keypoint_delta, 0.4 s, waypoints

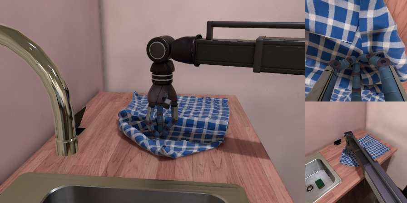R 25 352 817, 0 100 0, -92 0 39, 11, tips 0 -8 147, 17 10 146, -11 8 148. Camera 369, 0 30 95, 100 1 0

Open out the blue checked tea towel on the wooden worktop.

R499501500490499503511499494t500509495i489493495m513492493
